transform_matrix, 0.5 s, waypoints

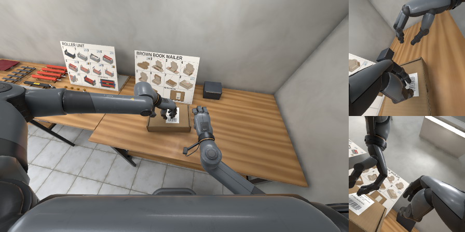R 476 -106 160, 78 2 -63, 62 5 78, 25, tips 17 26 123, 25 67 124, 6 67 124, -14 68 121. L 509 31 108, -2 5 -100, -42 91 5, 15, tips 17 -31 124, 25 -63 125, 6 -63 124, -14 -63 121. Base. Head 0 54. Camera 124 -1 645, 59 0 -81, 0 -100 0
right matrix: -0.047 0.624 0.780 0.476 0.999 0.046 0.024 -0.106 -0.021 0.780 -0.625 0.160; gripper: 0.025; thumb: 0.017 0.026 0.123; index: 0.025 0.067 0.124; middle: 0.006 0.067 0.124; ring: -0.014 0.068 0.121
left matrix: -0.909 -0.416 -0.018 0.509 -0.416 0.908 0.047 0.031 -0.003 0.050 -0.999 0.108; gripper: 0.015; thumb: 0.017 -0.031 0.124; index: 0.025 -0.063 0.125; middle: 0.006 -0.063 0.124; ring: -0.014 -0.063 0.121
base: 0.000 0.000 0.000
head: -0.001 0.944

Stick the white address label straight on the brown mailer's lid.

right matrix: -0.047 0.623 0.780 0.475 0.999 0.046 0.023 -0.106 -0.021 0.781 -0.625 0.160; middle: 0.006 0.068 0.124; ring: -0.014 0.067 0.121
left matrix: -0.910 -0.414 -0.020 0.508 -0.415 0.909 0.050 0.039 -0.003 0.054 -0.999 0.122; gripper: 0.016; thumb: 0.018 -0.031 0.124; middle: 0.006 -0.063 0.125
